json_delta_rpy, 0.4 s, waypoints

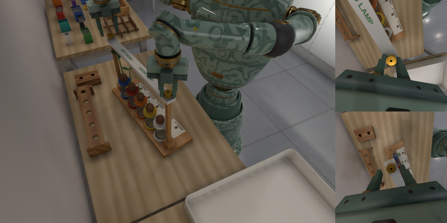R 394 -402 341, 0 0 -100, -83 56 1, 50. L 558 -26 325, 0 0 -100, -43 90 0, 27. Base. Camera 984 238 821, -55 -35 -76, -52 85 -1

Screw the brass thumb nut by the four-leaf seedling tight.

{"right": {"position": {"x": 0.1, "y": -0.4, "z": -17.0}, "rotation": {"roll": 0.1, "pitch": -0.2, "yaw": 0.0}}, "left": {"position": {"x": -0.6, "y": -0.1, "z": 0.4}, "grip": 0.17}, "base": {"forward": -0.1, "left": -0.1, "turn_left": 0.0}}
